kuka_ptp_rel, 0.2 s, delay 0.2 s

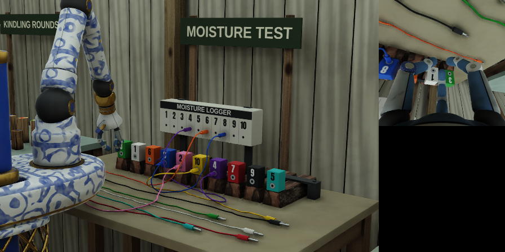R joints -29 24 -3 128 8 8 -65, 454 190 913, 31 14 -94, 8 98 18, 22, tips 0 -19 147, 17 9 147, -16 10 146. Torso joints 564. Base. Camera -921 -1345 1364, 75 64 -18, 65 -76 1

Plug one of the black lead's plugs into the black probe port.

PTP_REL {A1 -2.64, A2 3.40, A3 -0.61, A4 -4.14, A5 0.51, A6 5.04, A7 -5.12}
GRIP(22.6)
